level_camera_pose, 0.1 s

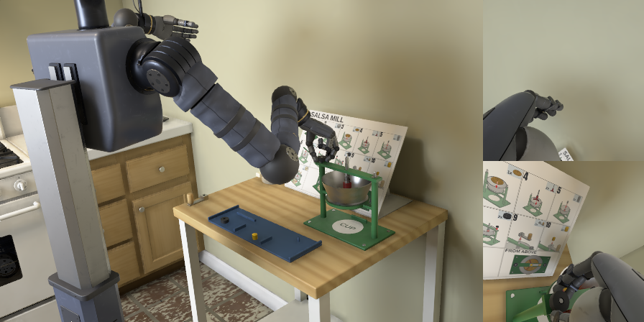R 203 484 1370, 0 100 1, 100 0 2, 19, tips 13 29 124, 24 63 126, 6 62 125, -10 42 57, -21 41 52. L -165 82 1612, 98 19 0, 3 -16 -99, 96, tips 15 12 123, 21 -106 124, 4 -106 125, -13 -107 122, -28 -104 102. Base. Camera 693, -3 33 94, 100 8 0
R551621592500600501600500502019t500500500i500500500m500500500r500500500l500500500 L459521653598519500503484401096t500500500i500500500m500500500r500500500l500500500 B500500500

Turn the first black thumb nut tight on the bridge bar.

R551621593500600500600500501003t506521493i497487496m500491497r499501499l500501499
